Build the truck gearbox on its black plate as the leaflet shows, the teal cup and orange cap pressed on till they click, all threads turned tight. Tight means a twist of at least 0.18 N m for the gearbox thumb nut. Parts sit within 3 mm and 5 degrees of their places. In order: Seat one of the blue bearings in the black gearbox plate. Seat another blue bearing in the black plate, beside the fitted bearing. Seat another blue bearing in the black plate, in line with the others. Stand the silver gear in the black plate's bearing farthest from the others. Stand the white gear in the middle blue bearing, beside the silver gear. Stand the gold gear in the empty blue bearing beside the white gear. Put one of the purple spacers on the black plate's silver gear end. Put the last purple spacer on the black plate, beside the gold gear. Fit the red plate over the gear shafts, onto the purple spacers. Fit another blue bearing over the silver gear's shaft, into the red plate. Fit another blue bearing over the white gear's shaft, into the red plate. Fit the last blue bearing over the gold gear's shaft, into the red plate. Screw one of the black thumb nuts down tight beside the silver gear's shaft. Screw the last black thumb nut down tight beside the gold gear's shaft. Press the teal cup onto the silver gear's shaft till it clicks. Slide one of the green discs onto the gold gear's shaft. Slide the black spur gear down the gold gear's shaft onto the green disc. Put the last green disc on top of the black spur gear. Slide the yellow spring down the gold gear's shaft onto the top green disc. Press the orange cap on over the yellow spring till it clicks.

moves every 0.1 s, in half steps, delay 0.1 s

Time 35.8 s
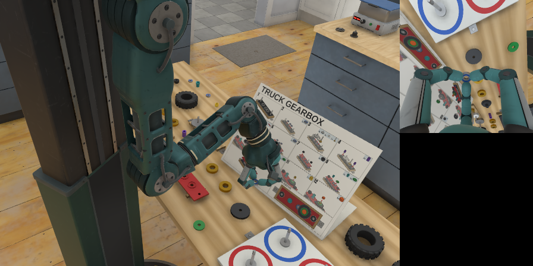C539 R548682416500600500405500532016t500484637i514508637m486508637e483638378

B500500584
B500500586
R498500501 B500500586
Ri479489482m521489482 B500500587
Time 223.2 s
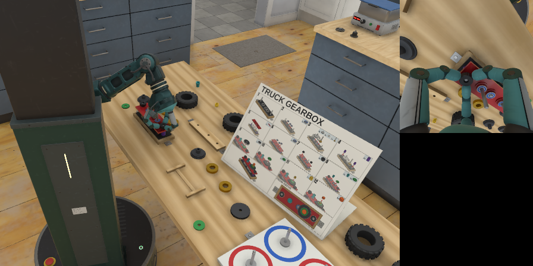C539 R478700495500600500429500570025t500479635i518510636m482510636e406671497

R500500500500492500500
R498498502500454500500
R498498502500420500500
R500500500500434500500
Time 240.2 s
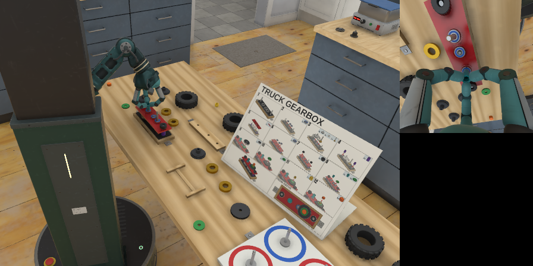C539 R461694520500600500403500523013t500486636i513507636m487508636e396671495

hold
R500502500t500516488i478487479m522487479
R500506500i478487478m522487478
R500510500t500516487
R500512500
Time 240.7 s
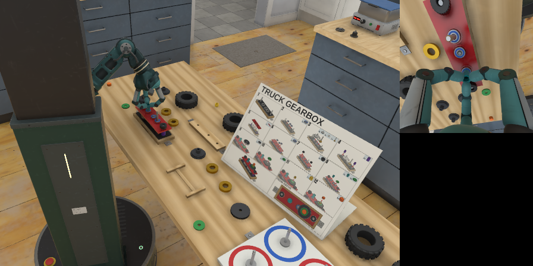C539 R461695520500600500403500523013t500486636i513508636m487508636e396671495

R500516500
R498520500
R498526500
R500528500t500517487i478487480
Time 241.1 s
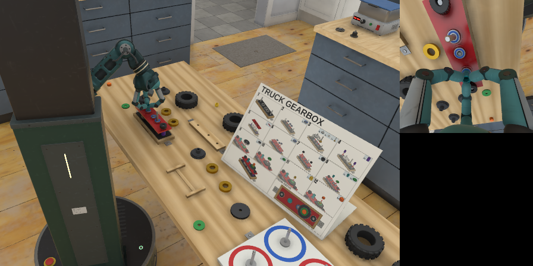C539 R461696520502600501403501523014t500486635i513508635m487508635e395671494

hold
hold
R500520500
R500512500
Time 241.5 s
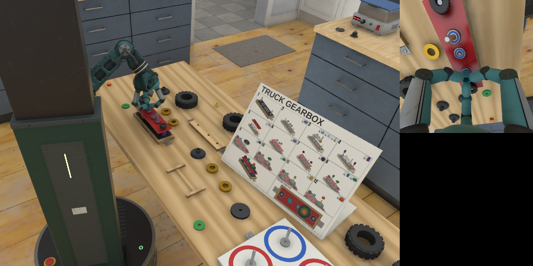C539 R461696520502600501403502523014t500486635i513508634m486508635e394671494

R500506500
R500500500
R500496500
R500496500
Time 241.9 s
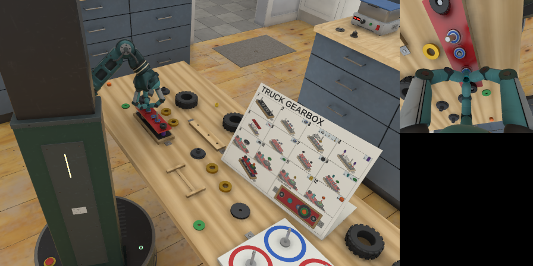C539 R461695520500600500403500523013t500486636i513508635m487508636e395672495

R500496500
hold
R500500500
R500504500
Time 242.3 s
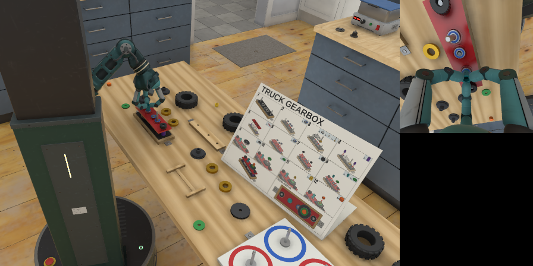C539 R461695520500600500403500523013t500486636i513508635m487508636e395671495

R500506500
hold
hold
R500506500t500509494i487493491m513493491
Rt500500501i499500500m501500500
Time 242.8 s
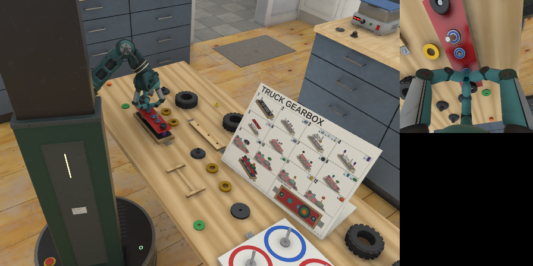C539 R461695520501600500403501523013t500486636i513508635m487508636e395671495

Rt500499500i501500500m499500500
Rt500498500i501501500m498501500
R500502500t500497500i502501500m498501500
R500498500t500497500i503502500m497501500
R500488500t500491500i509505501m492505500
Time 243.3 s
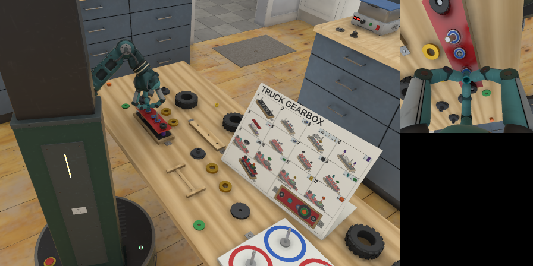C539 R461696520500600500403500523017t500484636i514508635m485509636e395671495

R498474500t500487501i511506501m489506500
R495458505500498500500t500490501m492505501
R488448512t500495500
R468456530
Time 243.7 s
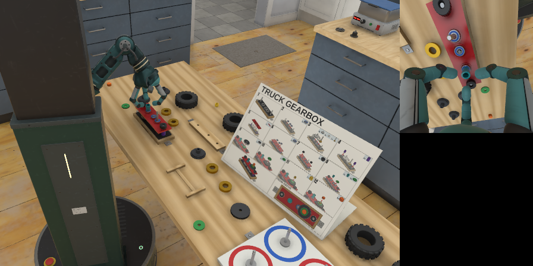C539 R460689521501600500403501522041t500471637i525514636m475514636e399671497

R449474547500498502500
R435498559498488502500
R431518562498478500500
R433540560500472500500
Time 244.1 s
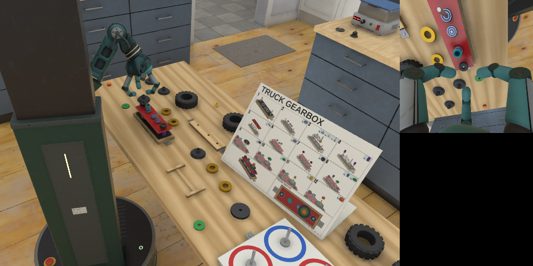C539 R452685529500600500402500519043t500470636i526515636m475515637e399671498

R438556555502472502500
R445566548502476502500
R454564540502482502500
R468550530502490502500
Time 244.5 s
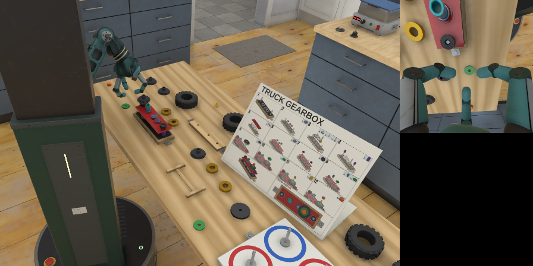C539 R439695540501600499400501501043t500470636i526515636m475515637e394671491

R481532519500494502500
R491514510
hold
R500500500502500500500
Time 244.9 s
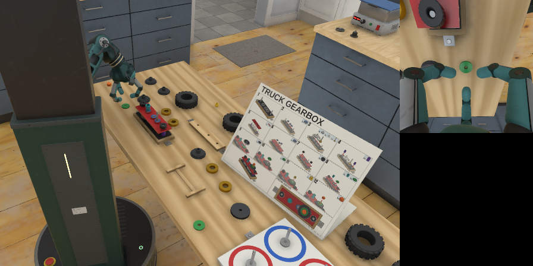C539 R434702545500600499400500495043t500470636i526515636m475515637e394671488

hold
hold
R500508500
R502520500
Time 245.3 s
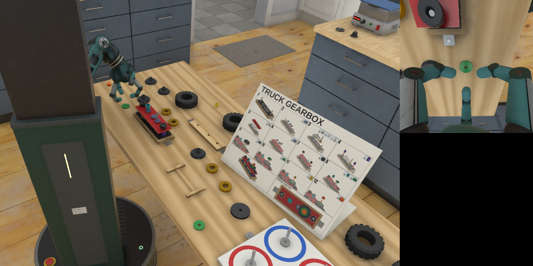C539 R434702545500600500400500495043t500470636i526515636m475515637e394671488

R502534500
R500544500
R500544500
R500536500
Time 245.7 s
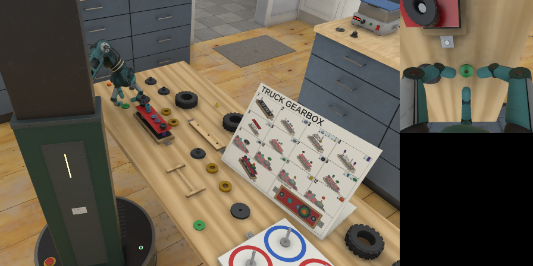C539 R434710545500600500400500495043t500470636i526515636m475515637e393671485

R500524500
R500514500
R500506500
hold
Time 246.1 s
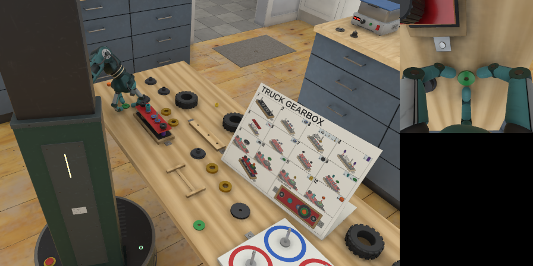C539 R434714545500600500400500495043t500470636i526515636m475515636e392670484

hold
Rt500506500i496498500m504498500
hold
Rm504498500
Rt500503500i496498500m504498500
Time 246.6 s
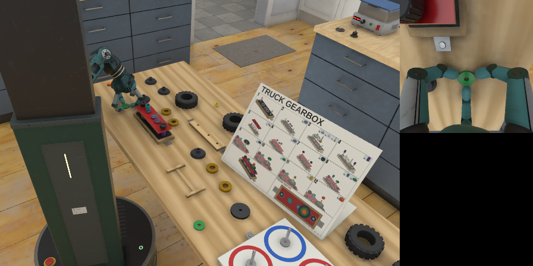C539 R434714545500600500400500495034t500476636i523513636m478513636e392671484

Ri496498501m504498501
Rt500502501m504498501
Rt500500501i500500501m500500501
Rt500500499i498499498m502499498
Rt500501498i496498497m504498497
